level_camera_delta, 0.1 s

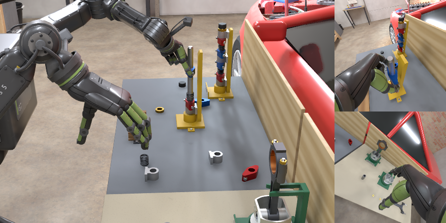R -108 438 747, 0 100 0, 100 0 2, 96, tips 15 -12 123, 21 106 124, 4 106 125, -13 107 122, -28 104 102. L 65 602 1495, 49 87 0, 2 -1 -100, 45, tips 15 -6 125, 15 -87 126, 6 -45 63, -11 -43 56, -22 -42 51. Base. Camera 816, -1 46 89, 100 2 0

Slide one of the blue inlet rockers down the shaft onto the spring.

R500500500500500500500 L499544499500500500485t501482499i502517499m500500500r500500500l500500500 B500500500
